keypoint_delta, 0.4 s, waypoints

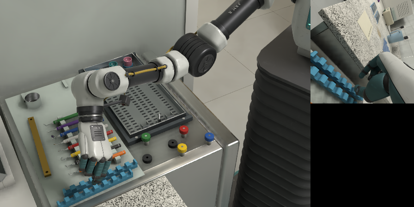R -168 826 659, -32 91 -26, 50 -7 -86, 8, tips 15 31 124, 16 63 125, 6 44 74, -10 40 66, -22 39 60. Base. Camera 901, -1 67 75, 100 1 0

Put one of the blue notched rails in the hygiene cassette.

R499500502498501503502500495t500500500i500501500m500500501r500500500l500500500 B499501499
